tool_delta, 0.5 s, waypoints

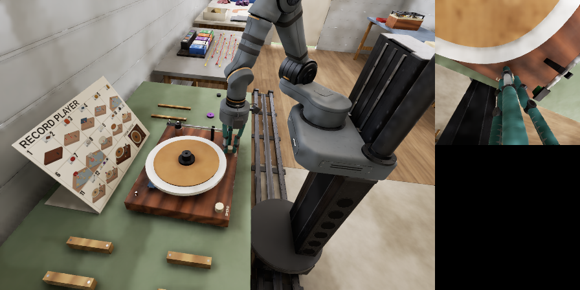R 80 572 643, 0 100 0, -92 0 39, 24. Base. Camera 651, 4 66 75, 100 -6 0

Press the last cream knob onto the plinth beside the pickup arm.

R500500511500500500477 B500500500
